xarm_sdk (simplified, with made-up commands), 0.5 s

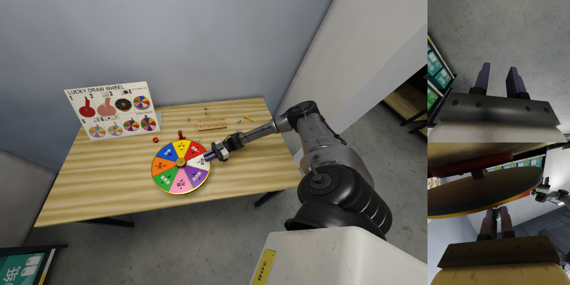R 417 -318 90, 46 88 -8, -89 46 0, 12. L 360 330 187, 0 0 -100, -86 -51 0, 34. Base. Head -56 57. Camera 199 -58 737, 31 -46 -83, -83 -56 0
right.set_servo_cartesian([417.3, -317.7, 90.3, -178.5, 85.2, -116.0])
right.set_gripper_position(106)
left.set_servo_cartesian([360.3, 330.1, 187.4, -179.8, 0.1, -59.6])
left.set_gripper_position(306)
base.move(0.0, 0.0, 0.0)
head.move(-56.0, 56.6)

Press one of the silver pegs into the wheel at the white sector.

right.set_servo_cartesian([417.4, -317.2, 79.0, -178.7, 85.2, -116.2])
right.set_gripper_position(0)
left.set_servo_cartesian([360.2, 330.1, 187.3, -179.8, 0.1, -59.6])
base.move(0.0, -0.1, 0.0)
